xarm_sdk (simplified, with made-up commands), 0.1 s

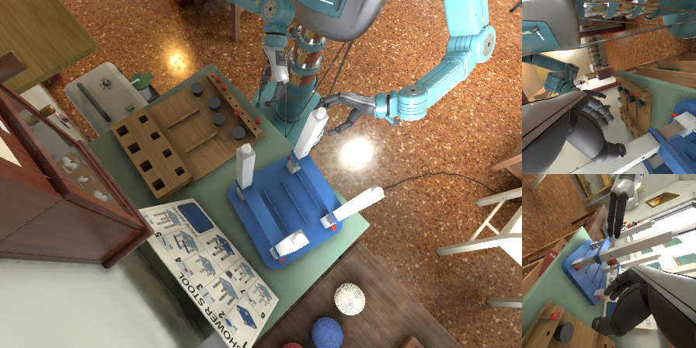R 411 36 967, 43 -14 -89, 56 81 14, 45, tips 15 17 124, 21 77 126, 4 77 125. L 414 232 1000, 78 -34 -53, 42 91 3, 45, tips 15 -17 124, 21 -76 125, 4 -77 125. Base. Camera 878 252 1732, -30 -12 -95, -54 84 7
right.set_servo_cartesian([411.1, 36.3, 966.6, 171.0, 25.6, 141.3])
right.set_gripper_position(397)
right.move_thumb(14.9, 16.9, 124.5)
right.move_index(20.7, 76.5, 125.8)
right.move_middle(4.2, 76.9, 125.3)
left.set_servo_cartesian([413.6, 232.4, 1000.2, 176.4, 58.0, 152.1])
left.set_gripper_position(395)
left.move_thumb(14.7, -16.8, 124.2)
left.move_index(20.7, -76.3, 125.3)
left.move_middle(3.9, -76.6, 125.2)
base.move(0.0, 0.0, 0.0)

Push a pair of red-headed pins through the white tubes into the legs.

right.set_servo_cartesian([411.2, 36.4, 966.8, 171.0, 25.6, 141.3])
right.set_gripper_position(401)
right.move_thumb(15.0, 15.9, 124.5)
right.move_index(20.7, 76.6, 125.7)
right.move_middle(4.2, 76.9, 125.2)
left.set_servo_cartesian([413.8, 232.5, 1000.4, 176.3, 58.0, 152.1])
left.set_gripper_position(397)
left.move_thumb(14.8, -16.6, 124.2)
left.move_middle(3.9, -76.6, 125.1)
base.move(-8.5, -48.3, -1.4)
